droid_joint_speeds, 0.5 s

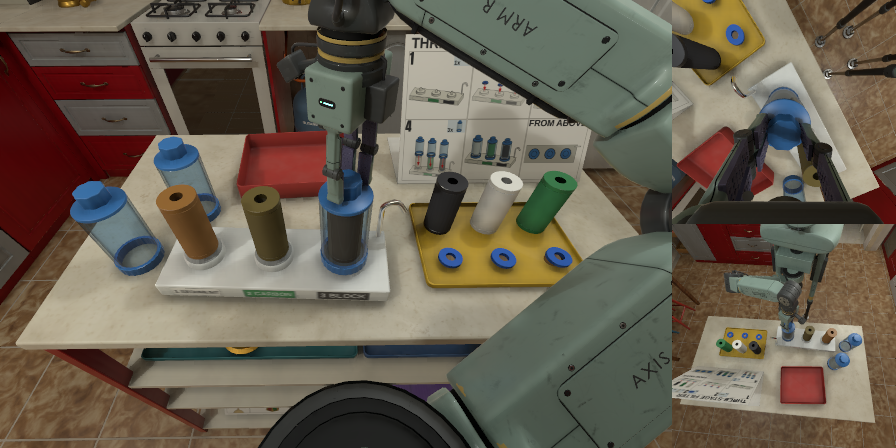R joints 53 111 -53 117 -52 110 8, 543 73 211, 0 0 -100, -94 34 0, 40. Torso joints 604. Base. Head 13 48. Camera 233 17 472, 65 15 -74, 22 -98 0

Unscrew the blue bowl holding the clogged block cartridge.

[-0.01, 0.00, 0.00, 0.00, 0.00, 0.01, -2.07, 0.75, 0.001, 0.000, 0.000, 0.000, 0.00, 0.00]
